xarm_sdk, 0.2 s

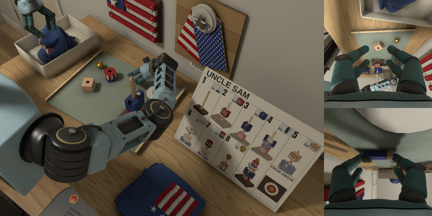R 621 -15 38, 17 68 -71, -97 24 0, 56, tips 19 -35 131, 19 37 131, -19 47 131, -19 -47 131. L 461 300 239, -3 -38 -93, 100 -7 0, 38, tips 19 27 131, 19 -27 131, -19 -28 131, -19 28 131. Base. Camera -70 -560 935, 51 32 -80, 53 -85 -1
right.set_servo_cartesian([621.0, -15.4, 38.1, -179.9, 44.9, -103.9])
right.set_gripper_position(423)
right.move_thumb(18.6, -35.2, 130.9)
right.move_index(18.6, 36.6, 130.8)
right.move_middle(-18.6, 46.8, 131.0)
right.move_ring(-18.6, -47.0, 131.3)
left.set_servo_cartesian([460.9, 299.9, 238.5, -179.9, 22.1, 86.3])
left.set_gripper_position(291)
left.move_thumb(18.6, 27.5, 131.0)
left.move_index(18.6, -27.0, 131.0)
left.move_middle(-18.6, -27.6, 131.3)
left.move_ring(-18.6, 27.5, 131.3)
base.move(0.0, 0.0, 0.0)

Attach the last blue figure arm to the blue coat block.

right.set_servo_cartesian([620.9, -15.5, 40.2, -179.9, 44.9, -103.9])
right.set_gripper_position(303)
right.move_thumb(18.6, -24.9, 130.0)
right.move_index(18.6, 20.6, 128.8)
right.move_middle(-18.6, 47.2, 131.0)
right.move_ring(-18.6, -46.6, 131.0)
left.set_servo_cartesian([461.0, 300.0, 238.5, -179.9, 22.1, 86.3])
left.set_gripper_position(296)
left.move_thumb(18.6, 28.0, 131.2)
left.move_index(18.6, -27.2, 131.3)
left.move_middle(-18.6, -27.4, 131.3)
left.move_ring(-18.6, 27.3, 131.3)
